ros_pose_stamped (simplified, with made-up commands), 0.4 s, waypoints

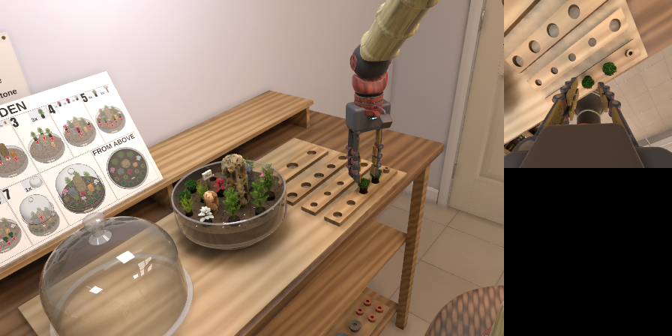R 353 -486 89, 0 1 -100, -79 -61 0, 42. Camera 223 422 644, 38 -77 -51, -92 -39 -9
pose: {position: {x: 0.3527, y: -0.4863, z: 0.0887}, orientation: {x: -0.897, y: 0.442, z: 0.002, w: 0.002}}
gripper: {position: 0.0422}

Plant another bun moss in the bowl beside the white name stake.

pose: {position: {x: 0.3525, y: -0.4868, z: 0.0670}, orientation: {x: -0.897, y: 0.442, z: 0.000, w: 0.002}}
